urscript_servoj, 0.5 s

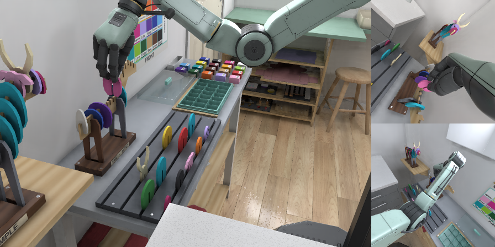R joints -8 45 79 34 -98 -64, 741 209 229, 20 1 -98, 16 99 4, 1, tips 20 45 149, 31 65 150, 9 66 150, -13 51 67. Torso joints 659. Base. Camera 343 1002 580, 21 -84 -50, -97 -26 3
servoj([-0.1339, 0.7816, 1.3740, 0.6019, -1.7102, -1.1181])
rq_move(252)
set_thumb([0.020, 0.045, 0.149])
set_index([0.031, 0.065, 0.150])
set_middle([0.009, 0.066, 0.150])
set_ring([-0.013, 0.051, 0.067])
set_torso([0.659])
set_base([0.000, 0.000, 0.0000])

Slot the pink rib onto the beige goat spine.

servoj([-0.1118, 0.8303, 1.2216, 0.6496, -1.6789, -1.2585])
rq_move(255)
set_thumb([0.021, 0.056, 0.146])
set_index([0.030, 0.060, 0.148])
set_middle([0.008, 0.062, 0.148])
